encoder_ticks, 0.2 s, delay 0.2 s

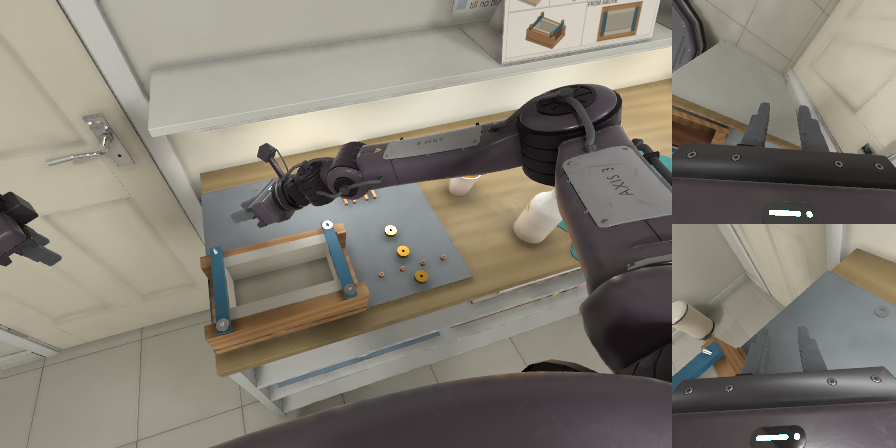R joints 83 29 -115 86 -7 4 -82, 595 51 110, 36 73 -58, 80 -56 -22, 30. L joints 110 63 -112 95 -77 3 62, 527 360 200, 17 0 -99, 85 51 14, 32. Torso joints 816. Base. Head -16 54. Camera 127 -19 657, 56 -16 -81, -28 -96 0
2995,2381,738,3021,1967,2089,1115,30,3297,2763,778,3132,1174,2087,2759,32,816,0,0,2048,1865,2660

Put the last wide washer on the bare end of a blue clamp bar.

2947,2233,760,2823,1862,1880,1258,30,3299,2763,779,3133,1172,2088,2759,32,815,0,0,2048,1865,2660
